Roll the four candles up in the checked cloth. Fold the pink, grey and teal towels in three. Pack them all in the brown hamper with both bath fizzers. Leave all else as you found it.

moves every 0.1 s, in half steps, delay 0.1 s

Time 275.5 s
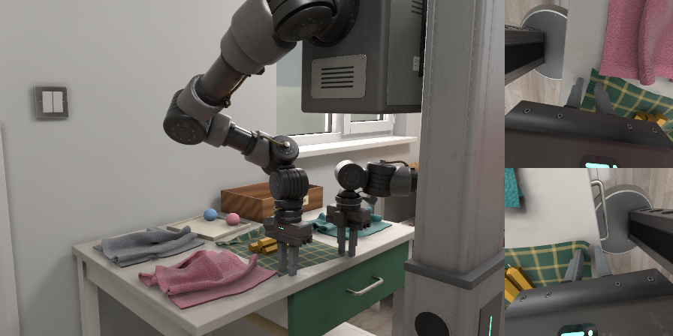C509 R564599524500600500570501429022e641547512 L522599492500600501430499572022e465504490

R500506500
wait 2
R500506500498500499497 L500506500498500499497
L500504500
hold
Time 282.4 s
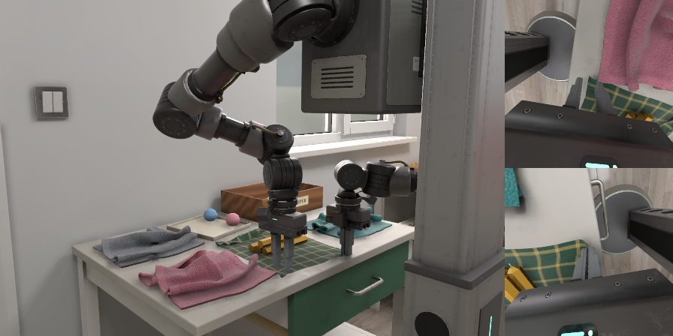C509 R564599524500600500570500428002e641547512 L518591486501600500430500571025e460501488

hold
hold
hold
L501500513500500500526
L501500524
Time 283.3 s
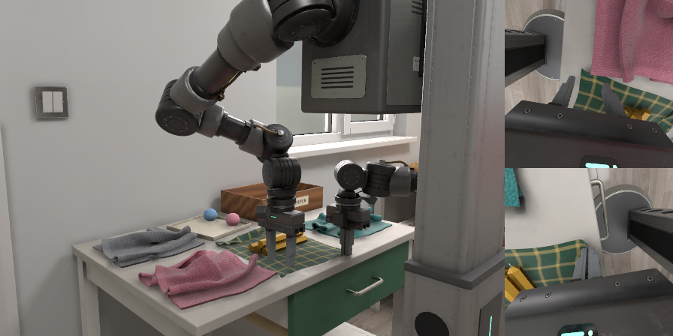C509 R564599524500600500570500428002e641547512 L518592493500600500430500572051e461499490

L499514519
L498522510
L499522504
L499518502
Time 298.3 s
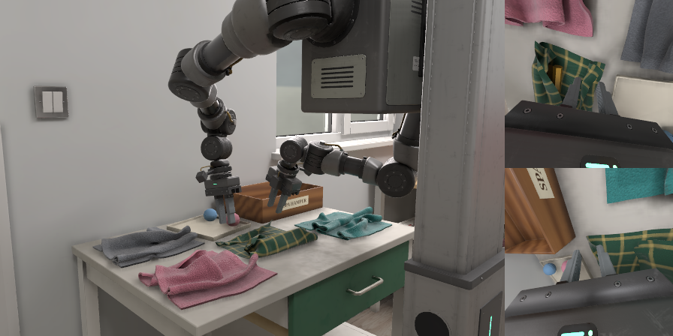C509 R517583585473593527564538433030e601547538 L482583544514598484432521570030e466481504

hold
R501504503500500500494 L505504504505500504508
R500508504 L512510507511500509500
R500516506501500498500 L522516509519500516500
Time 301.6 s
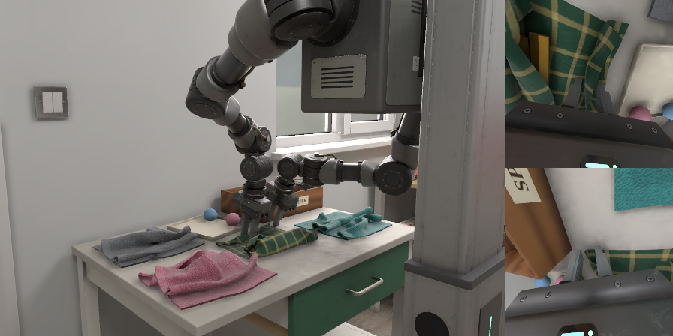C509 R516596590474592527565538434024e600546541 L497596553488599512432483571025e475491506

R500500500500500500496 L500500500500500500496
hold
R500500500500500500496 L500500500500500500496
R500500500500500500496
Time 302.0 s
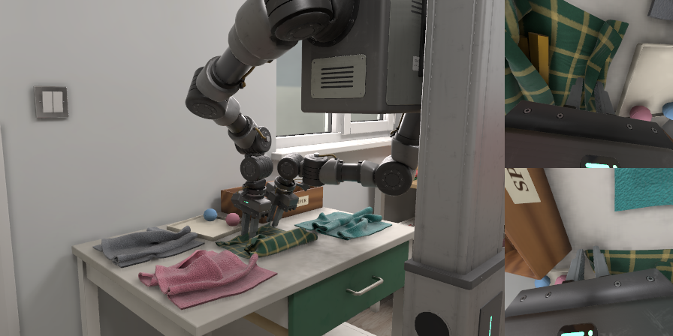C509 R516596590474592527565538434016e600546541 L497596554488599512432483571023e475491506

R501498498500500500496
R501498498500500500496 L501500498500500500496
R500500500
R500500500500500500497 L500498500500500500496
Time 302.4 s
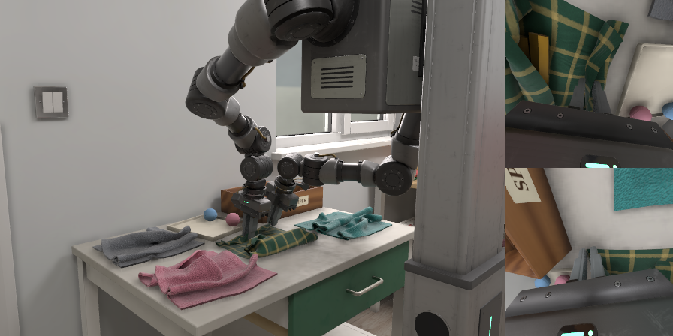C509 R516596590474592527565538434008e600546541 L497596553488599512432483571015e475491506

R500500500
R500500500500500500497 L500500500500500500497
hold
L500500500500500500497
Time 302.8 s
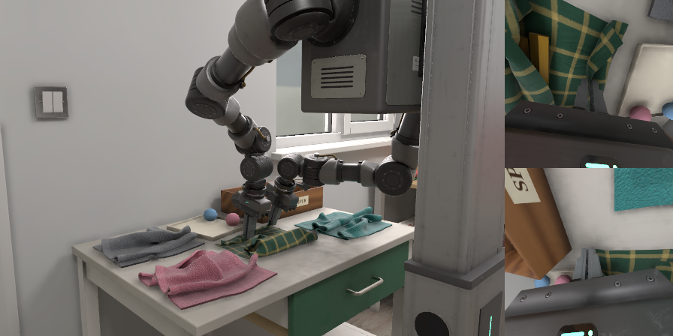C509 R516596590474593527565538434002e600546541 L497596553488599512432483571006e475491506

R500500500500500500505
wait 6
R500500500500500500490
hold
hold
hold
hold
R501490498497500497500 L497492501498500499500
R503482497495500496500 L496484505497498497500
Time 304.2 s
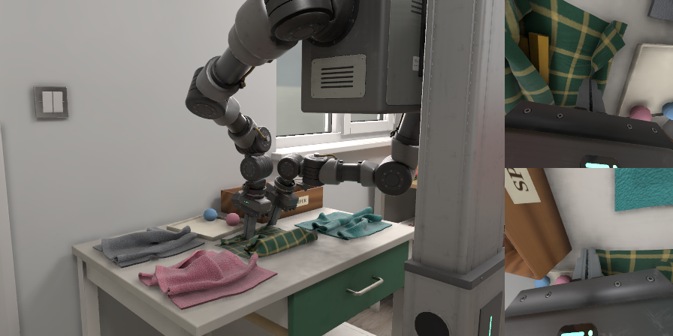C509 R516596590474593527565538434002e600546541 L497596554488599512432483571002e475491506

R506470496492502493500 L492472510496498494500
R508464490489502489500 L492464510494500493500
R511456489486502486500 L490458509494500493500
R513454488484500485500 L493454508492500493500e492462510
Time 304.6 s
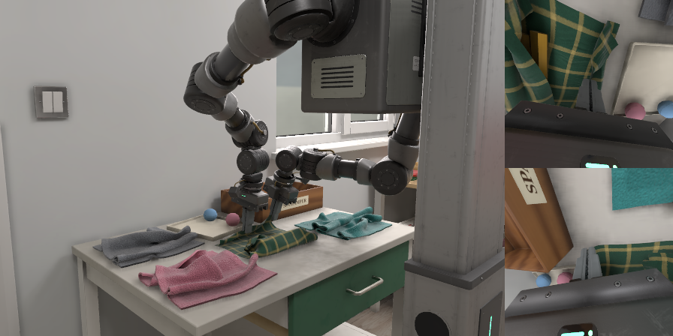C509 R517591589478595523566531432002e596546540 L495591555491599509431487571002e474487507

R516452487484500485500 L494450504492500493500
R518452483484500485500 L497450501492500493500
R522454483486500486500 L500452496492500493500
R523456481489500489500 L505454493
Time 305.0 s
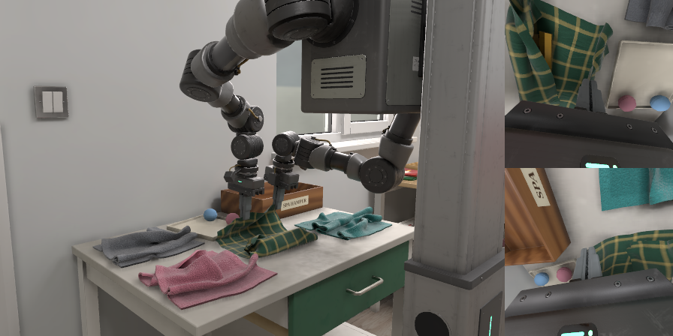C509 R520581586488599512568517429002e589545537 L494581556497600504430495572002e472480508

R526458478492500493500 L512458486495500496500
R526462474494500493500e502502494 L519462480
R524472477 L520470478
R518480483497500497500 L516480483
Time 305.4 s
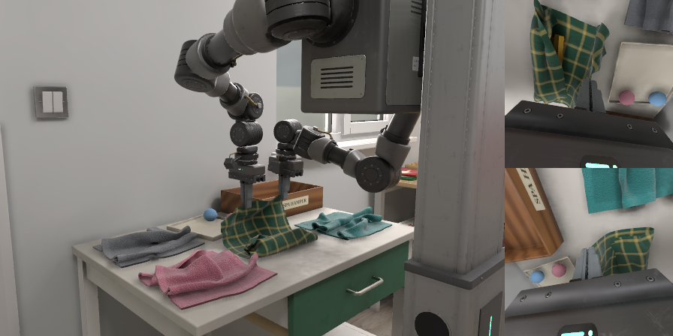C509 R525572582494600506569509428002e587545536 L496573553500600501430499572002e468475507

R510490491 L508490490
L503496497498500499500
L501500498
hold
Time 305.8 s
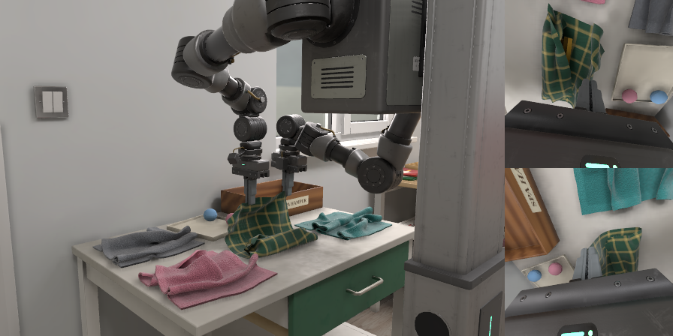C509 R527570579495600505569507428002e588545535 L499570551500600501430499572002e467473507

hold
hold
L500500500
hold
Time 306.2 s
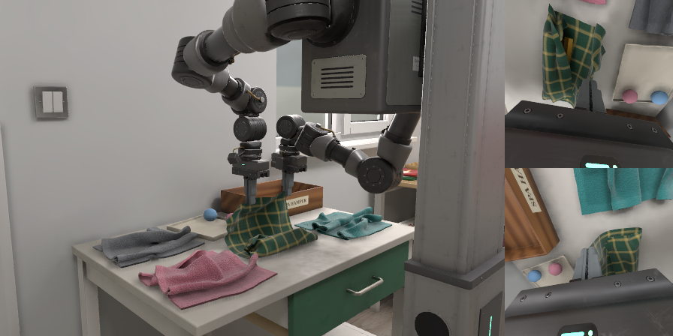C509 R527570579495600505569507428002e588545535 L499570551500600500430500572002e467473507

hold
hold
hold
R507498492503500503500 L505498493504500506500
R515494484507500505500 L512494486511500511500
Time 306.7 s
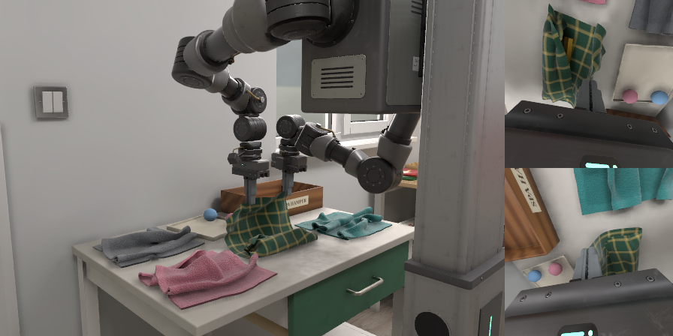C509 R527570579495600505569507428002e588545535 L499570551500600500430499572002e467473507

R526492474511500509500 L521492474516500515500
R531492465513500512500 L527490466519498518500
R535494460512498513500 L534494460517500516500e510500506
R540498460511500511500 L537498457514500512500e521486517
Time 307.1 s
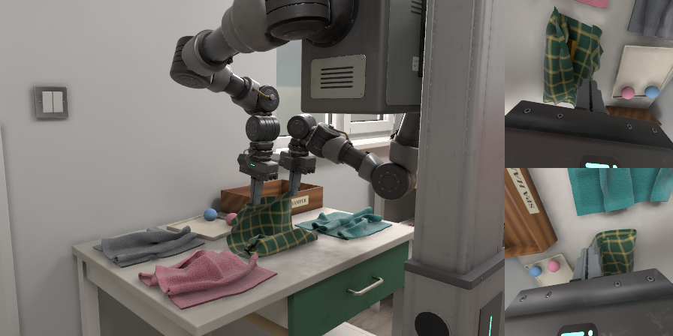C509 R532568574488598513569517429002e596548530 L503568545488599512431484570002e466473506

R541504456509500510500 L540502454511500511500e535486525
R544506455507500509500 L541506452509500510500e542498525
R541508456508500507500 L540508454508500507500e541510521
R539512457509500506500 L538512455506500507500
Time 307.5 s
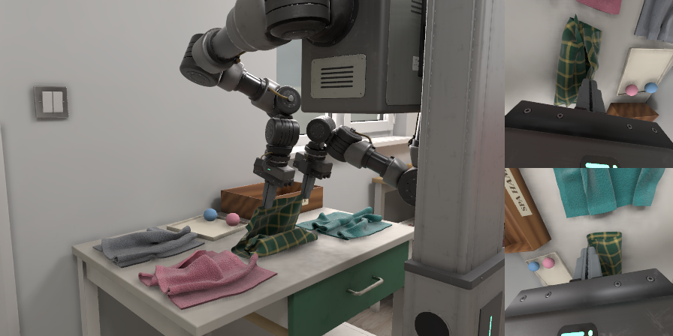C509 R541569565481596519567527431002e611550523 L511569536481596520433473569002e472471510

R536520459506500507500 L534520458504500506500
R533528461504500506500 L533528461504500506500
R529536466503500503500 L529534466
R526540472503500503500 L525540469503500503500
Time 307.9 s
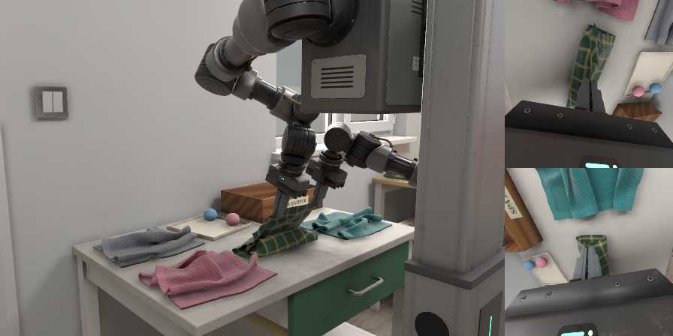C509 R548573557478594524566533432002e627550521 L518573527477595523434468568002e481477514

R520544478503500503500 L518542477503500503500
R513544484 L514544482503500503500
R509544489501498503500 L509544489
R506542491 L506542491
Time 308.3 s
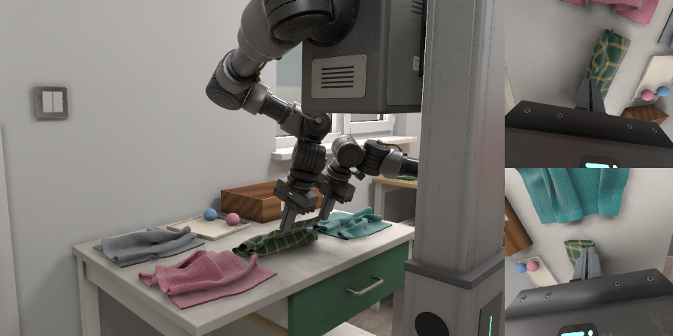C509 R552582552476594526565535433002e639547529 L522582523476594525434465567002e487485514

R502538494 L502538494502500501500
R499534497 L501534498e503534486
R496530499501500503500 L498530499501500503500
R497526501 L497526501
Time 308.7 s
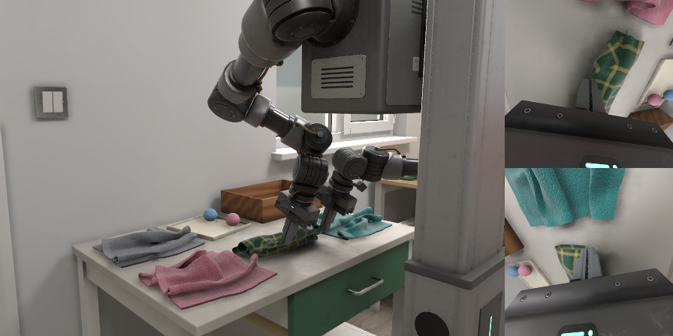C509 R553590551475593526565536433002e643544541 L523590522475593526435464567002e489493512

R500520506502500501500 L499518504502500501500
R500516500 L499512502
L498506499
R499502497 L498502499
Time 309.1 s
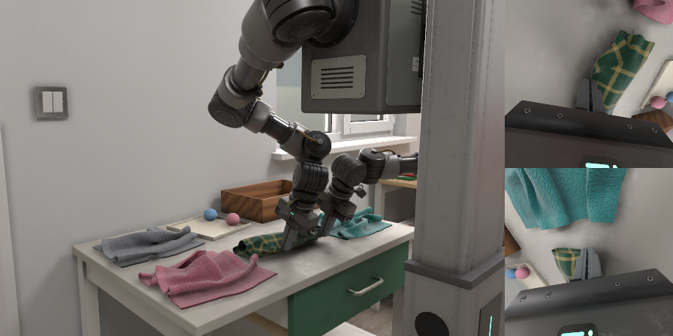C509 R552594552474593527565537434002e641540554 L522594523474593526435463566002e489496510

hold
hold
hold
R500498500501500503500 L503500499
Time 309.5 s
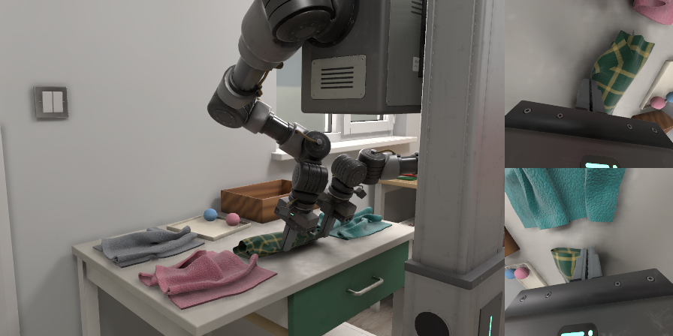C509 R552594552474593527565537434002e641540554 L522594523474593527435463566002e489496510

R499496497503500503500 L504498495
R498496495505500504500 L506498491
R501500492504500506500 L506498491498500499500
R504500491504500506500 L506498490
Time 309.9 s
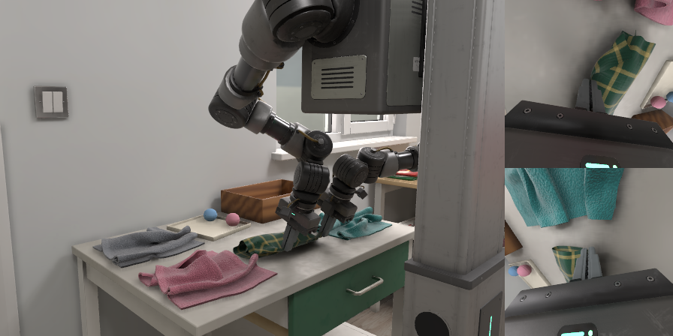C509 R552593551472591529564541435002e638536564 L523594521474593527435463566002e489496510

R507500492505500504500 L506496490
R506500490505500504500 L507496488498500499500
R509500493505500504500 L507496488
R507500492505500504500 L506496490499500497500
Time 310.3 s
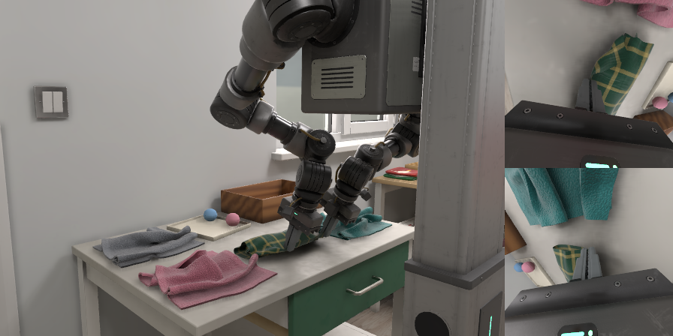C509 R553593550468589533562546436002e624524584 L524593519475593525435464567002e490497510

R509500495505500504500 L506498490
R506500496505500504500 L506498491
R505500498503500503500 L505498493
hold
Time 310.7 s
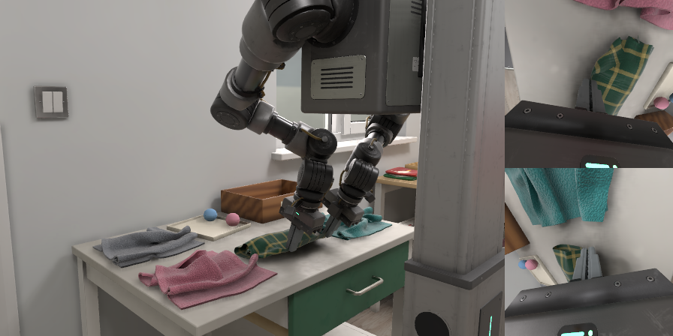C509 R554593549465587536560550438002e607514592 L526592518476594525434465567002e491497510

hold
hold
hold
hold
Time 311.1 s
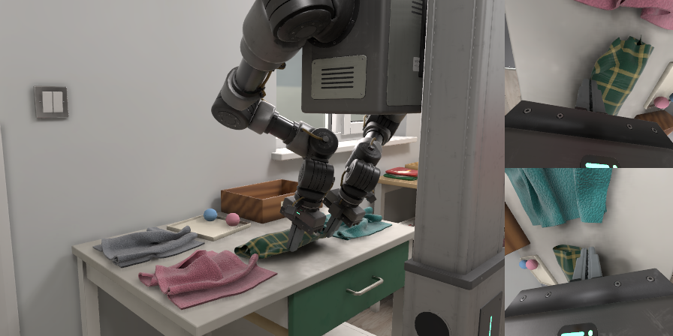C509 R555593549465586536560550438002e604513593 L526592518476594525434465567002e491497510

R500500500500500500514 L499500497498500499514
hold
L500500500
hold
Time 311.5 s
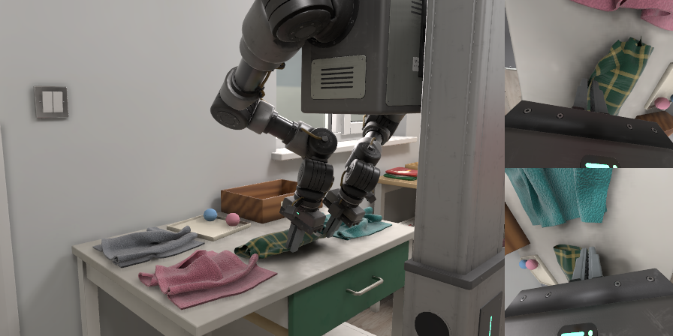C509 R555593549465586536560550438010e604513593 L526592517476594524434466567014e491497510

hold
L500500500
hold
hold
R504494495 L503494497
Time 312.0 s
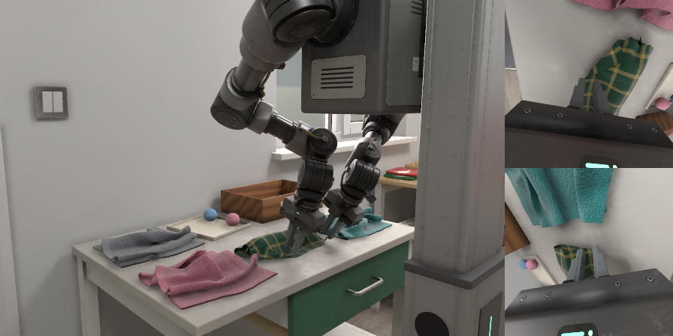C509 R555593549465586536560550438016e604513593 L526592517476594524434466567016e491497510

R508486490 L506486496498500499500
R512478487499500497500 L507478494497500497500
R509472489498500495500 L504472495494500493500
R507468494494500493500e597536472 L500466496492500493500
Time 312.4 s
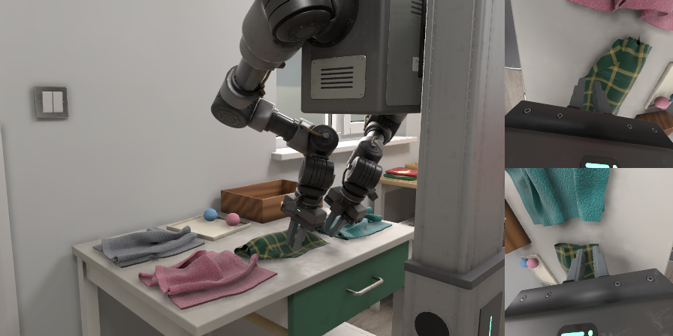C509 R556590547465587535560550438016e607514592 L527590517477595523434467568016e491496511

R499464497491498494500e602540457 L493462495491500490500
R491462507492498493500e603554432 L478464495489500489500e448458494
R485464516492500493500 L465470495489500489500e441450491
R484468524491500490500 L458474496489500489500
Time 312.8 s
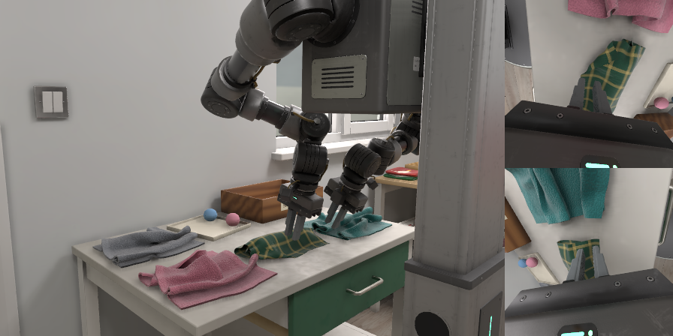C509 R557583547470590531563543436016e629524582 L525583516483597517432476569016e483489511

R479472530489500489500 L452482500487500488500
R476478533488500487500 L447490504486500486500
R467484539488500487500 L444498510486500486500
R463488539487500488500 L446504511486500486500
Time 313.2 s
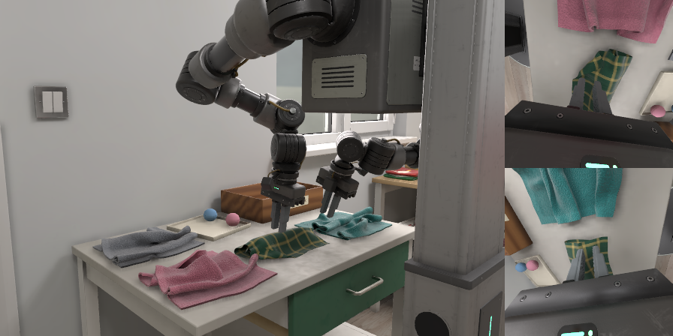C509 R554578552478595523567531432016e635536564 L516578516491599509431488571016e468482505

R465492533489502491500 L456508512489500489500
R474496522494502493500 L470506510492500493500
R487498512497500497500 L487504506
R496498505
